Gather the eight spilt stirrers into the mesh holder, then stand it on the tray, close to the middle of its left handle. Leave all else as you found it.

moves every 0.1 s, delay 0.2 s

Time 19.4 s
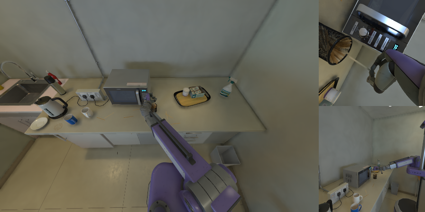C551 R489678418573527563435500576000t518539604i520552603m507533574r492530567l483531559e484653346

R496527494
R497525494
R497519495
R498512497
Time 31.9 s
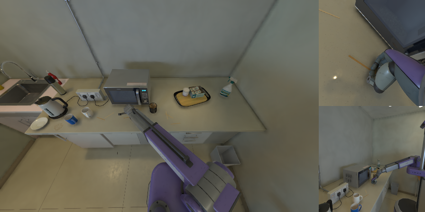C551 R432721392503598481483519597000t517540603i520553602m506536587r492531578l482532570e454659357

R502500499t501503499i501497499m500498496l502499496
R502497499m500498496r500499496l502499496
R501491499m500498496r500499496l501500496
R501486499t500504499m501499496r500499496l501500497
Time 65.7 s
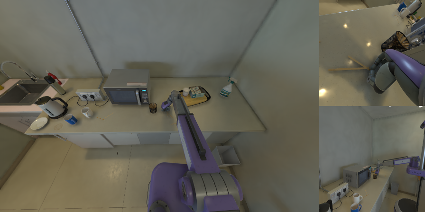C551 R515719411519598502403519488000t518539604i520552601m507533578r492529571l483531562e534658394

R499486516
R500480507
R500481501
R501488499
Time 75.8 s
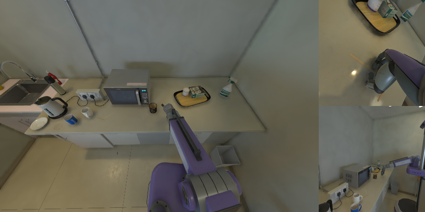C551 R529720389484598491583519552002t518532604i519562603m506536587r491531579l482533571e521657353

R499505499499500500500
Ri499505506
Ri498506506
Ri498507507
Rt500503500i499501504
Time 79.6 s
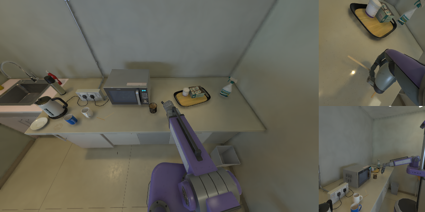C551 R528710389486598490582518554000t517539604i520551601m507533574r492529567l483531559e520649353

R491480503500487487500
R489478503500485486500
R488478502500485486500
R488478502500485486500
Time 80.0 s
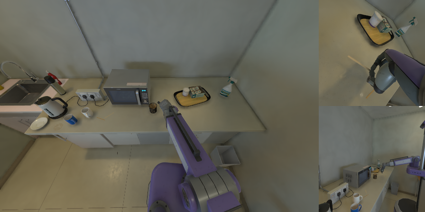C551 R525703390504599489574505567000t517539604i520551601m507533574r492529567l483531559e512645351

R487478502500485486500
R486479502499485486500
R486480502499485486500
R486481503500485486500
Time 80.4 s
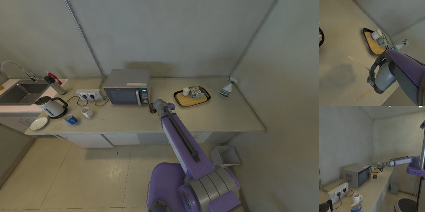C551 R521694391526596491558492581000t517539604i520551601m507533574r492529567l483531559e504642348

R486481503500485486500t500505496i500499500
R486481503500485486500
R485481504500485486500
R484482504500484486500
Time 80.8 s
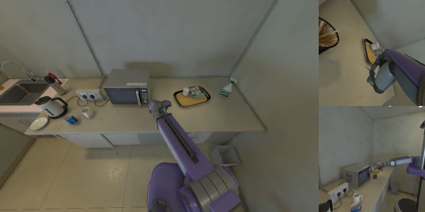C551 R515687393545589498538483591000t517539604i520552602m507533574r492529567l483531559e496640345

R484483505500485486500
R484484505500485486500
R484485507500485486500
R483486507499485486500
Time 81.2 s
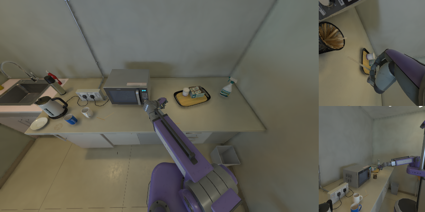C551 R509679396561579509514478597000t517539604i520552602m507533574r492529567l483531559e490639342

R483487509499485486500
R483489510500484486500
R484491512500484486500
R485493513500485486500
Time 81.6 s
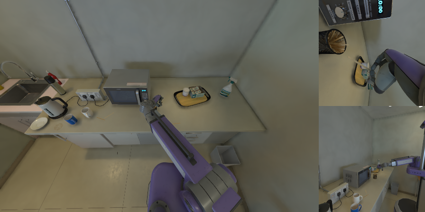C551 R503674399571567520493479597000t517539603i520552602m507533574r492529567l483531559e486639341

R485495514500485486500
R485498515500485486500
R487500517500484486500
R488503518500484487500
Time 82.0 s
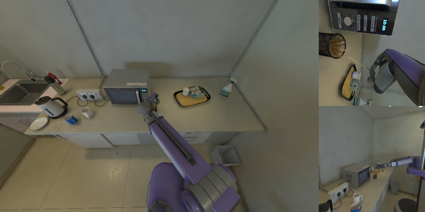C551 R497672405577552536468483593000t517539603i520552602m507533574r492529567l483531559e483641341

R490506518500485487500
R491508517500485487500
R493511515500487488500
R494515511500489490500
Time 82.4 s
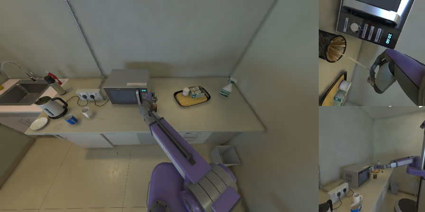C551 R492673413577538552447492585000t517539603i520552602m507533574r492529567l483531559e483646343

R495520505500492493500
R496525500
R496528496500498499500
R496529494
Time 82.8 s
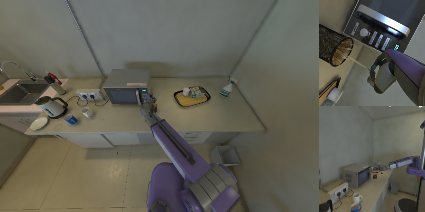C551 R489681417573528562435500576000t517539603i520552602m507533574r492529567l483531559e484655345

R496527493
R497524494
R498518495
R498511497
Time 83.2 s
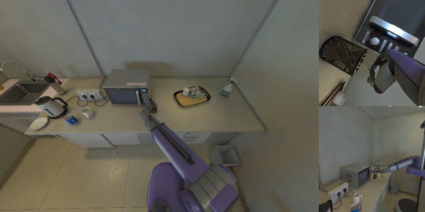C551 R487691415573527563435500576000t517539603i520552602m507533574r492529567l483531559e483663344

R499505498
hold
hold
hold
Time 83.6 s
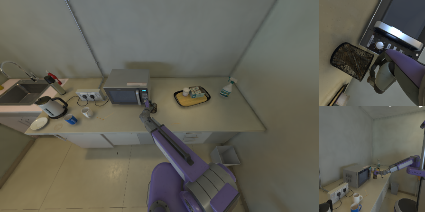C551 R486695414573528563435500576000t517539603i520552602m507533574r492529567l483531559e481668343

hold
hold
hold
hold
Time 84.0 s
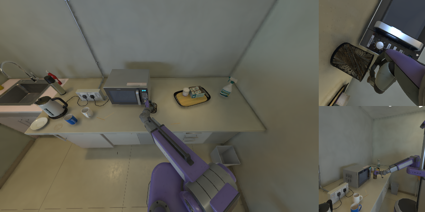C551 R486695414573528562435500576000t517539603i520552602m507533574r492529567l483531559e481668343

hold
Rt500503498r500500499
Rt500501500i500499500r500500499l500500501
Rt500499500i500501500r499500500l500500499
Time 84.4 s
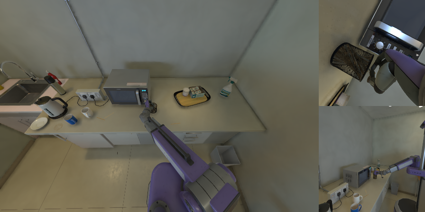C551 R486695414573528562435500576000t517539603i520552602m507533574r492529567l483531559e481668343

Rr499500500l501500500
Rt500497501i499504501m500501503r500500502l500500502
Rt501494500i499508502m500502505r500500503l500501505
Rt501491501i499510502m500502506l500500505
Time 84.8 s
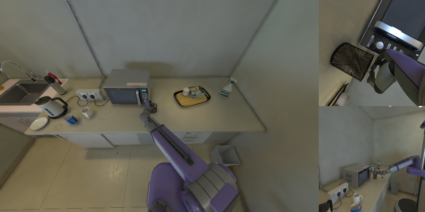C551 R486695414573528562435500576000t517539604i520553602m507533574r492529567l483531559e481668343

Rt501494501i499507502m500502505r500501503
Rt500498500i499504501r500501503l500500505
Rm499501503r500501503l500500505
R503498499t500501499m499501503r500501503
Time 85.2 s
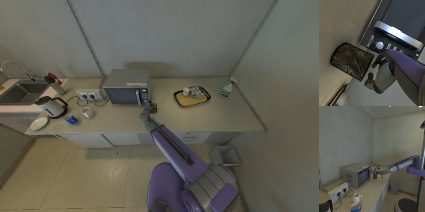C551 R486695414573528562435500576003t518531605i519563605m507535581r492529572l482531564e481668343

R507496497499501502500r499501503l500501502
R514492493497503505500m500501502r499501503l500501502
R525489488494505509500m500500502l500501502
R535488484492507512500m500500502l500501502
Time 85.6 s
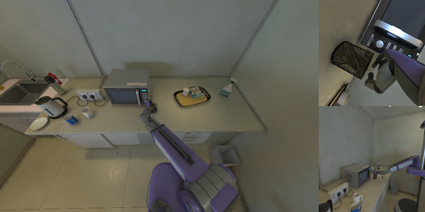C551 R489694413573531561436499577003t518532604i518564605m506536584r491531577l482531568e483665343

R543490482491508515500l500501502
R546494483491509516500m500500502
R548498487490509516500
R546502492490509516500
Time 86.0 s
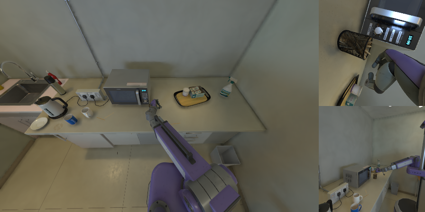C551 R504691406571551549445497583003t518532604i518564605m506536586r491531578l481532570e497655339

R545505498490509516500
R545506501490509516500
R548508502490509516500
R550509500490509516500
